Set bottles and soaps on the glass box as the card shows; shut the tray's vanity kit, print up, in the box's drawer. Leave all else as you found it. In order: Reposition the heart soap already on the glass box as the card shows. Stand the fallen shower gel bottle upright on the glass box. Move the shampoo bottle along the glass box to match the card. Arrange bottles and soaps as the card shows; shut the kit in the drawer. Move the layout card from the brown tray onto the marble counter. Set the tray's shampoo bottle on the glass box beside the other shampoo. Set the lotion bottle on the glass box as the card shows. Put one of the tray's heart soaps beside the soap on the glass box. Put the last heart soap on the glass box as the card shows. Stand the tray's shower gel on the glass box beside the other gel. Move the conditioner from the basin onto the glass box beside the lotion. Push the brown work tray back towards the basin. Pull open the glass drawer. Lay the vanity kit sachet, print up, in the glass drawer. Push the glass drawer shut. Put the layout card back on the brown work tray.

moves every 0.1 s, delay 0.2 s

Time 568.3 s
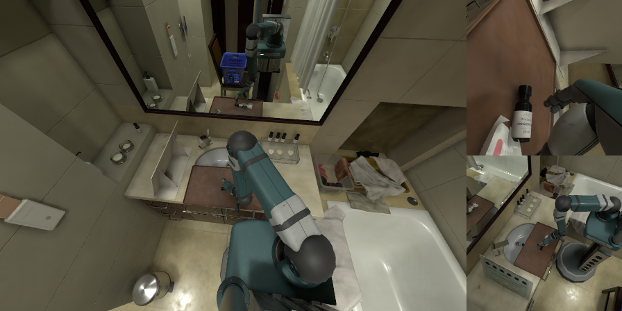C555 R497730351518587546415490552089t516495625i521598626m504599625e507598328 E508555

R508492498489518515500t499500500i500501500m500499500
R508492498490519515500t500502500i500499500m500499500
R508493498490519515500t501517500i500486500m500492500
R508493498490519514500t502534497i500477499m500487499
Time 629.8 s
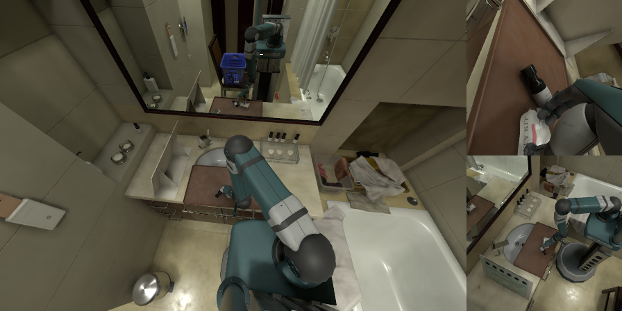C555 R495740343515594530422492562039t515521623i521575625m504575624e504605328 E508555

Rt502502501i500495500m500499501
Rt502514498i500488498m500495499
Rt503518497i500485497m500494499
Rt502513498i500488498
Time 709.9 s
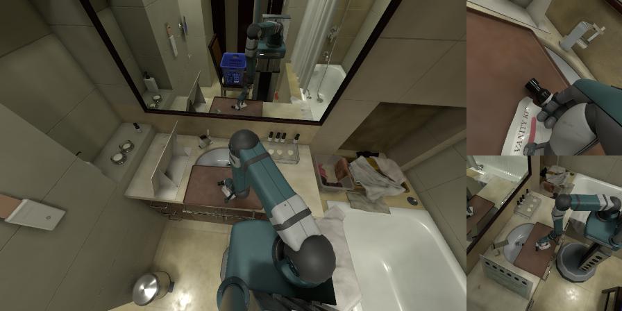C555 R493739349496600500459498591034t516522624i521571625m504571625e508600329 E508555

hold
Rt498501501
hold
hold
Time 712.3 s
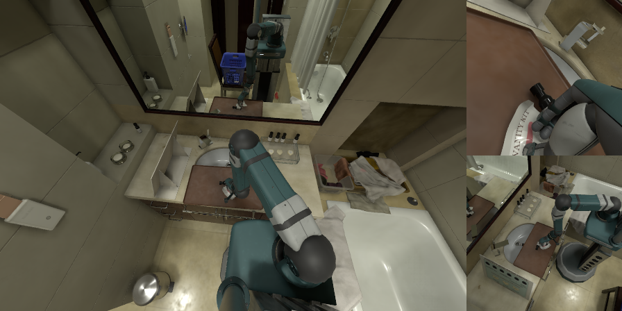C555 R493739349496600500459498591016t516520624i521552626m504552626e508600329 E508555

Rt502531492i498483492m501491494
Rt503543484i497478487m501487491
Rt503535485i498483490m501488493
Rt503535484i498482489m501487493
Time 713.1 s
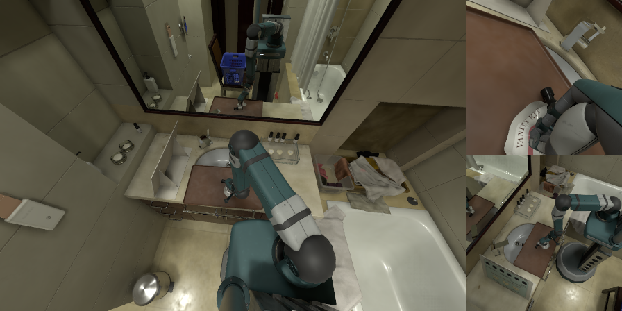C555 R493740349496600500459498591000t515534623i520540622m504547625e508600329 E508555

Rt505533484
Rt505534484
hold
hold
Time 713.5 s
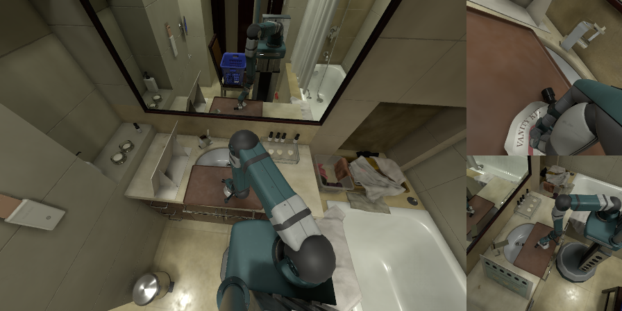C555 R493740349496600500459498591000t514534623i520541622m504547625e508600329 E508555

hold
hold
hold
R500499500
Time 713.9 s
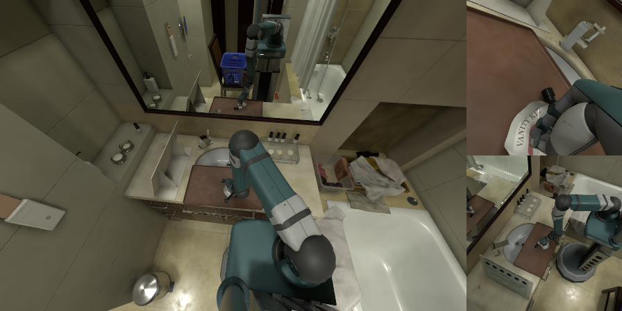C555 R493740349496600500459498591000t514535623i520541622m504547625e508600329 E508555

R500496500
R500494500
R500491500
R500490500
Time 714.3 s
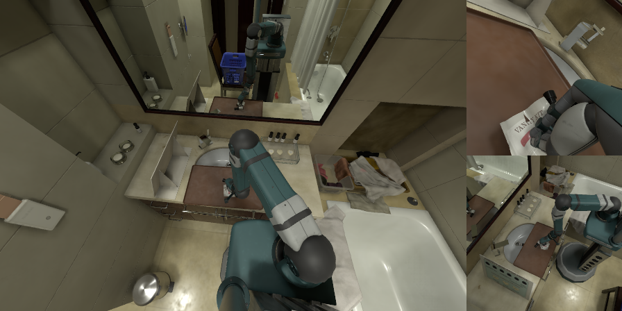C555 R493738348496600500459498591000t513536622i520541622m504547625e508598328 E508555

R500491500
R500495500
hold
hold
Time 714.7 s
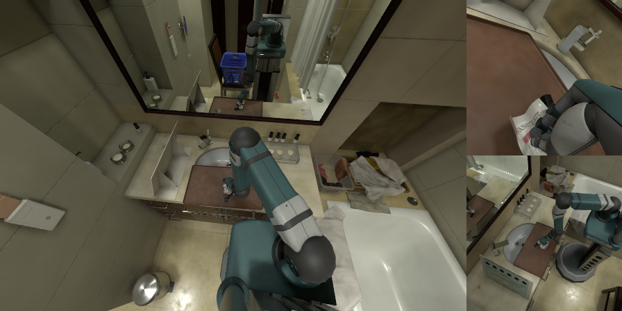C555 R493735348496600501459498591000t513537622i520541622m505546625e508595327 E508555

Rm501490494
Rt507530485
hold
hold
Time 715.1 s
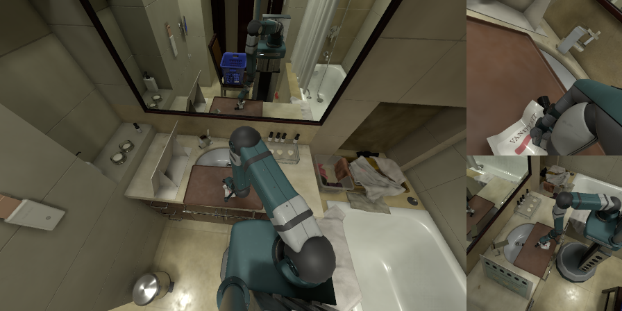C555 R493735348496600501459498591000t512539622i520542622m504544624e508595327 E508555

hold
hold
hold
hold
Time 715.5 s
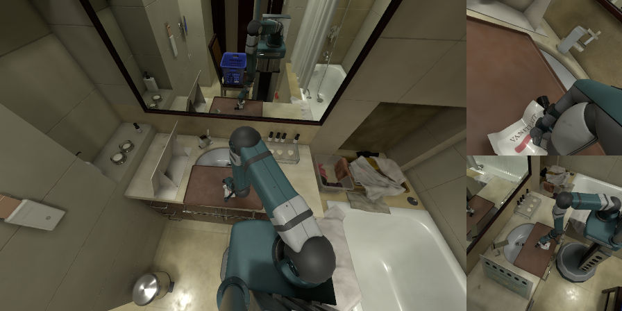C555 R493735348496600501459498591000t512539622i520542622m504544624e508595327 E508555

hold
R500500500498500499500
R500500501496499497500
R499500502493499495500
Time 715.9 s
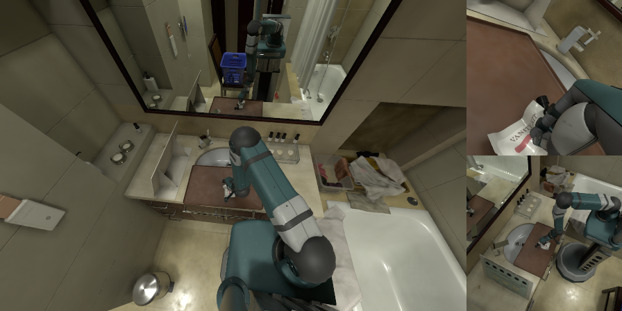C555 R493735348496600499459499591000t512539622i520542622m504544624e508595327 E508555

R499500502490499494500
R499501503488499493500
R499501503487498492500
R498501503486498492500
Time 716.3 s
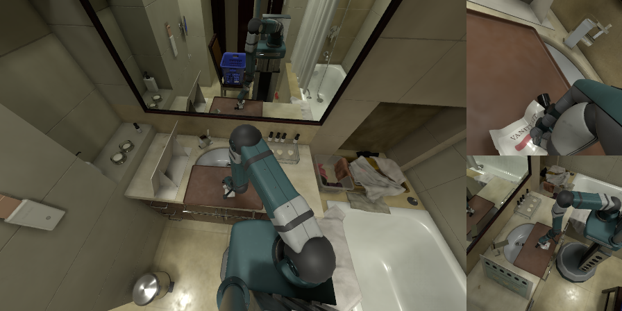C555 R493735348503599488458512590000t512539622i520542622m504544624e509591327 E508555

R498501502486498492500
R499501502487498493500
R499501502489498494500
R499501502491499495500
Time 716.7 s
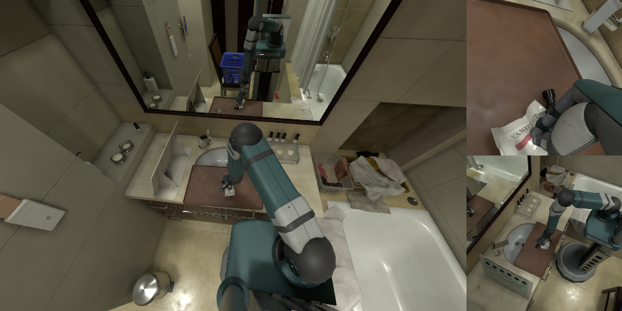C555 R493736349515594469458534584000t512539622i520542622m504544625e509590326 E508555

R500501501494499497500
R500501500497500498500
hold
R500500500
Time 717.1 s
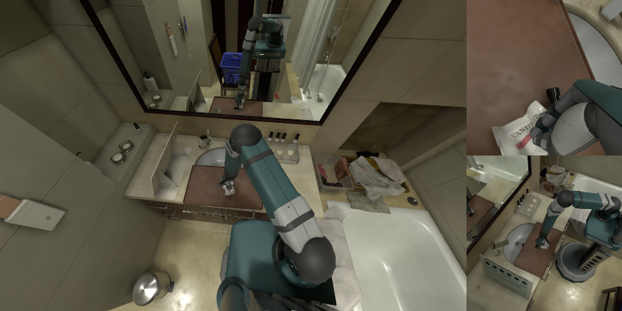C555 R493736349521589459459546579000t512539622i520542622m504544625e509591326 E508555

hold
hold
hold
hold
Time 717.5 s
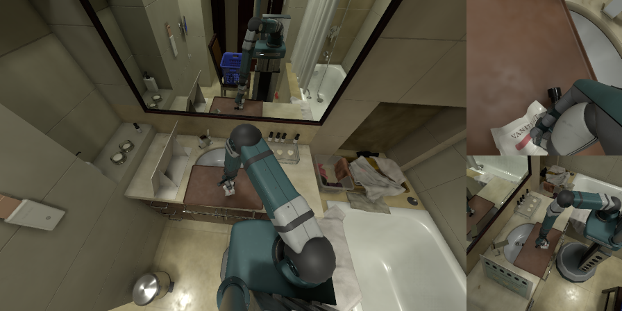C555 R493736349521589459459546579000t512539622i520542622m504544625e509592326 E508555

hold
hold
hold
hold
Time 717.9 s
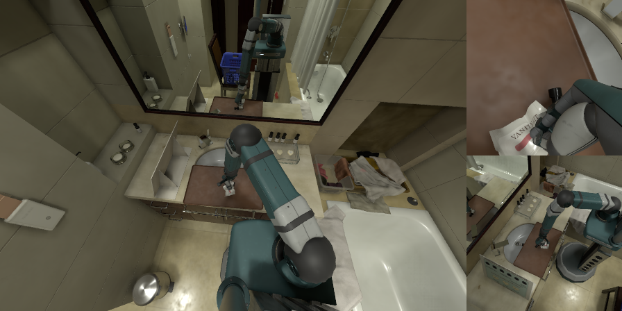C555 R493736349521589459459546579000t512539622i520542622m504544625e509592326 E508555

hold
R500500501500497500500
R499500502500495499500
R498500504500492499500
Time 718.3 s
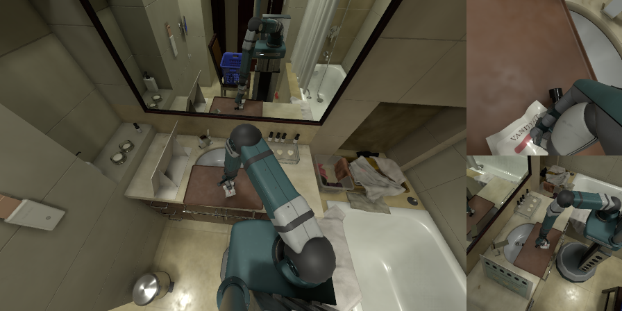C555 R493736349522589459459546579000t512539622i520542622m504544625e508592326 E508555

R498501506501488498500
R497500507501486498500
R497500507501485498500
R497500507501484498500
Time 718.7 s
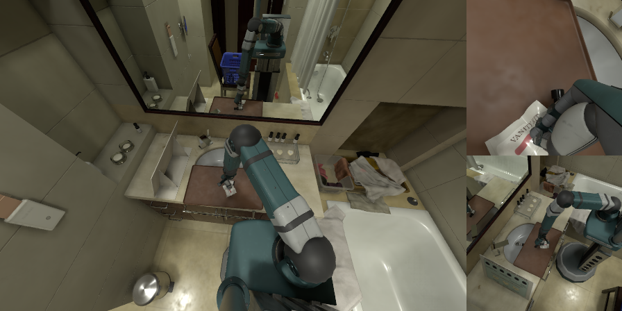C555 R492736351529588463449547572000t512539622i520542622m504544625e508593326 E508555

R497500507501484498500
R497500507501485498500
R497500507501485498500
R498500507501485498500
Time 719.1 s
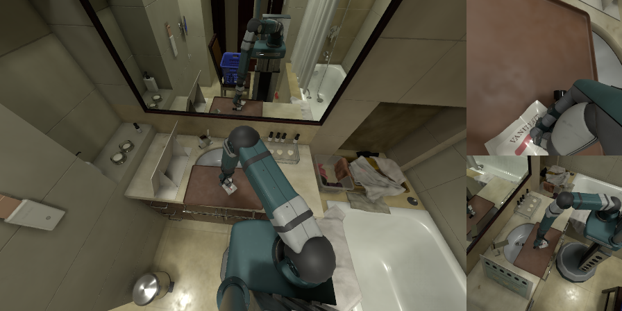C555 R491736354539588472436548560000t512539622i520542622m504544625e507594326 E508555

R498500507501484498500
R497500507501484498500
R497501507501485498500
R498500507501485498500
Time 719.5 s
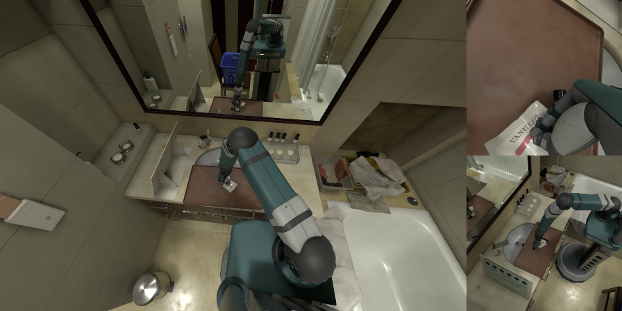C555 R490736358548586485424550542000t512539622i520542622m504544625e506595326 E508555

R498500506501485498500
R498500507501485498500
R498500507501484498500
R498500506501485498500
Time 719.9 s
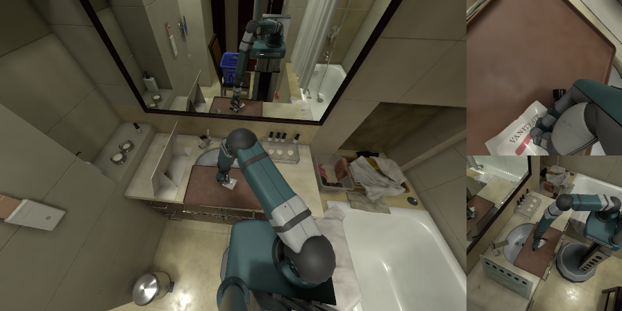C555 R490736361552585496419551527000t512539622i520542622m504545625e505596326 E508555

R498501505501487498500
R499501504500490499500
R499500503500494499500
R500499502500497500500
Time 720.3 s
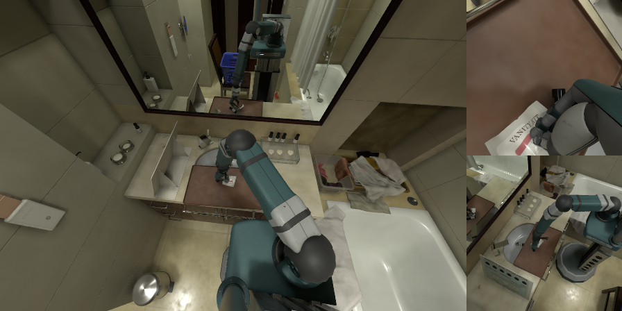C555 R489736364554584508416553511000t512539622i520542622m504545625e505598326 E508555

hold
R500500500500500500500
hold
hold
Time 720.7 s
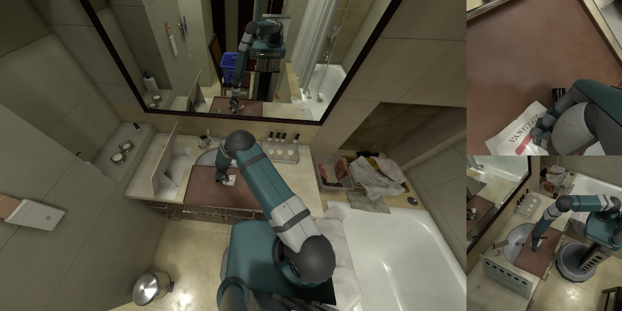C555 R489736365554583510416554507000t512540622i520542622m504545625e505598326 E508555

Rt506521490i499490494m501496495
Rt504502499i501510502m499513502
Rt504486502i502521503m499524502
Rt504482503i501526502m500518500
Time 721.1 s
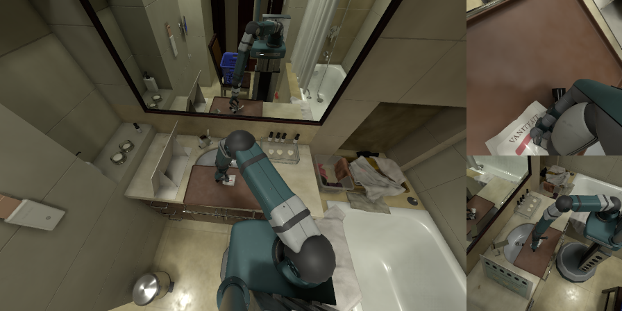C555 R489736365554583510416554507000t511540621i520543623m504546625e505598326 E508555

Rm500515499
Rt500492501m501518499
Ri499506500m501518500
Ri500504501m501518501
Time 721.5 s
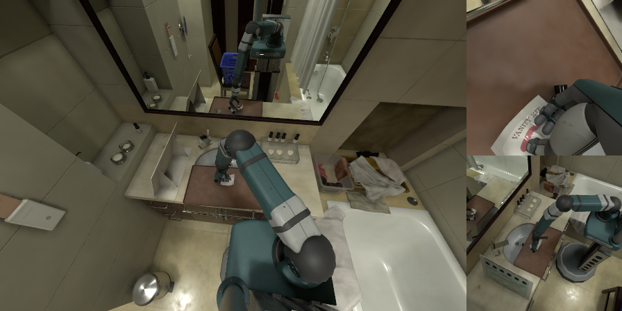C555 R488735365554584511416553508026t515523624i521568625m504562623e504597326 E508555

Ri500501500m501517502
hold
Ri500499500m500507502
Rm499499501
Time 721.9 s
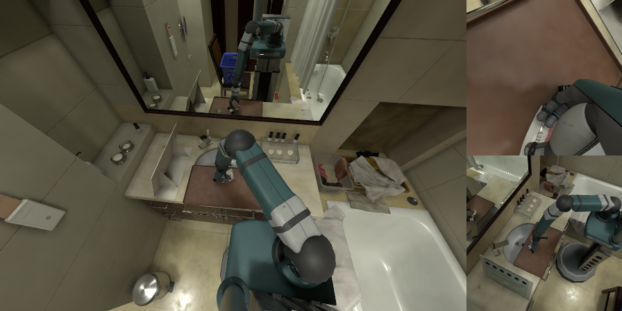C555 R488736365554584511416553508036t515523624i521571625m505578624e504598326 E508555

Rm499496501
Rm499494501
Rm500493500
Rm500494500
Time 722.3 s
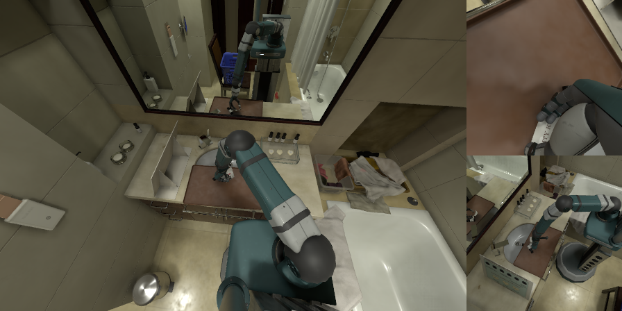C555 R489736365554583510416554507036t515523624i521571625m504578625e505598326 E508555

hold
R500495500
R500489500m500499500
R501483500
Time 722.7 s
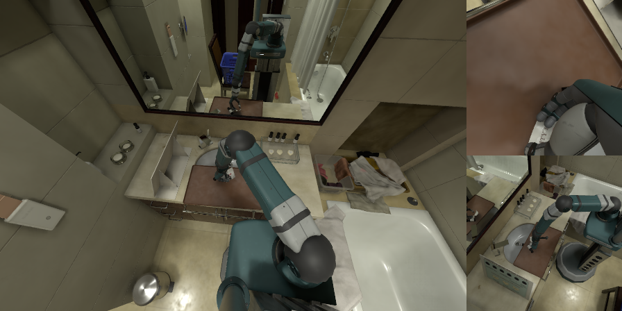C555 R489736365554583510416554507033t515523624i521571625m504571625e505597326 E508555

R501480499500501500500
R502481498502504502500
R504484496504508504500
R507488494505513506500
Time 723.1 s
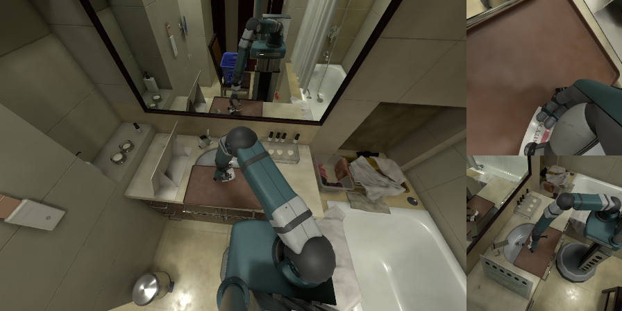C555 R489728364554584510416553510033t515523624i521571625m504571625e506590324 E508555

R509491492507517508500
R510493491508520510500
R510493490508521511500
R510494490507520512500
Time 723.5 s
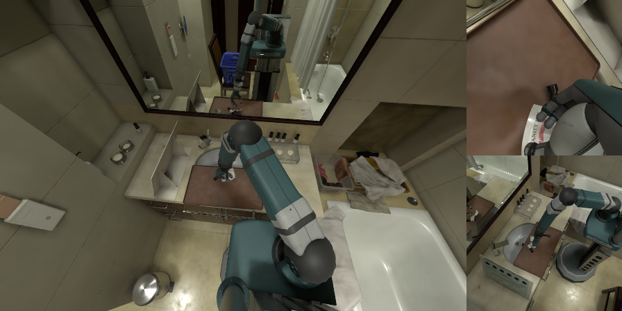C555 R492724361546589507416541535033t515523624i521571625m504571625e509582323 E508555

R511494490507520512500
R511493490507520513500
R511494489507519513500
R511494490506517513500
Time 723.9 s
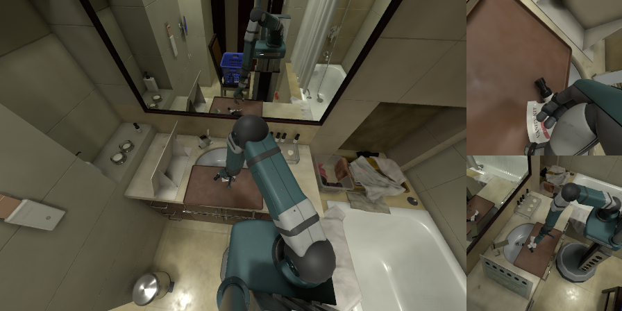C555 R496721357531595505425521563033t515523624i521571625m504571625e512578322 E508555

R510495491506516512500
R508496494504513510500
R506498495503509507500
R503499497502505504500
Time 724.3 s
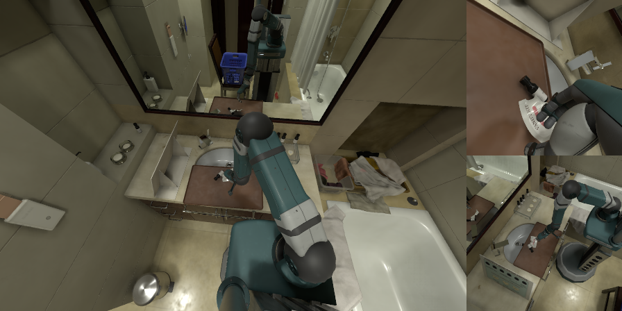C555 R498719353516598507438504578033t515523624i521571625m504571625e514578323 E508555

hold
hold
hold
hold
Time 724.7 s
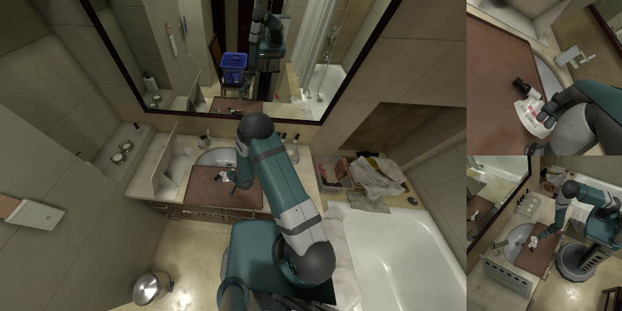C555 R499719352511599508443499582033t515523624i521571625m504571625e514578324 E508555

hold
hold
hold
hold
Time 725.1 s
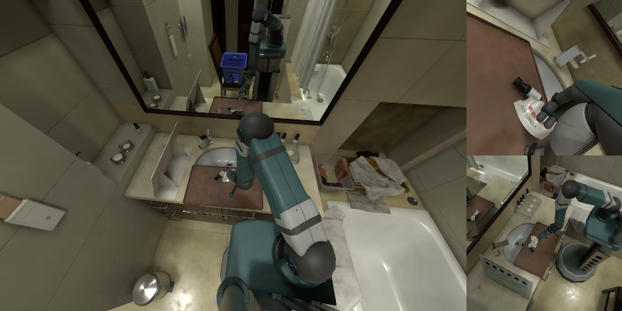C555 R499719352511599508443500582033t515523624i521571625m504571625e514578324 E508555

hold
hold
hold
hold
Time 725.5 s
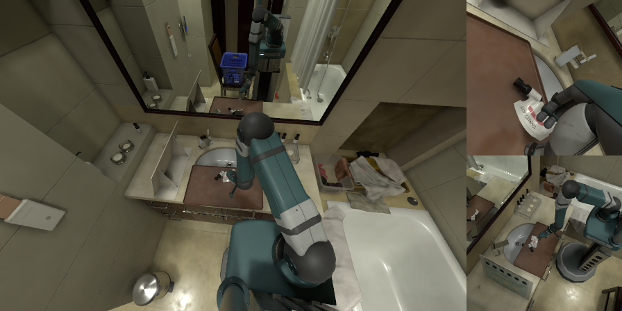C555 R499719352511599508443500582033t515523624i521571625m504571625e514578324 E508555

hold
hold
hold
hold
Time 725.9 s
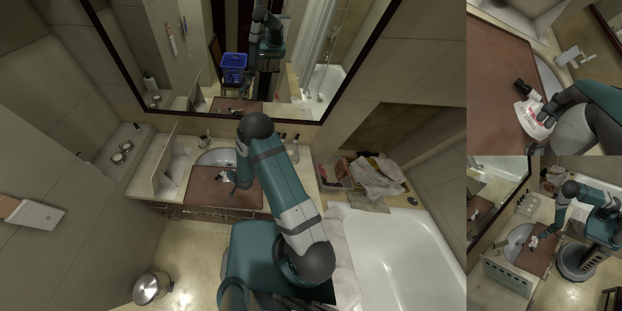C555 R499719352511599508443500582033t515523624i521571625m504571625e514578324 E508555

hold
R498504505503497499500
R496510511506493497500
R492517518510489495500
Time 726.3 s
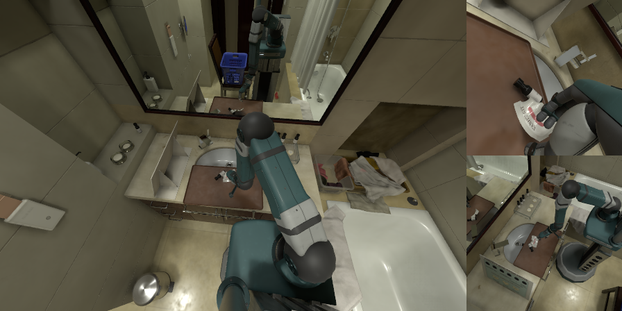C555 R499719353511599509442499582033t515523624i521571625m504571625e514579324 E508555

R489522523514486494500
R488525526516485493500
R489525525515486493500
R492523518511490494500
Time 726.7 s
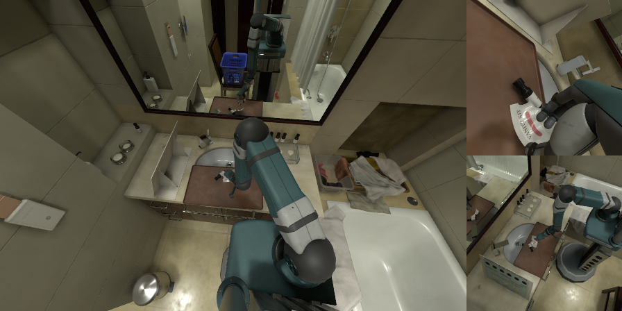C555 R495728363517594530427491568033t515523624i521571625m504571625e511592328 E508555

R495521511507494497500
R497519504504497499500
R499517501
R500511500500500500500
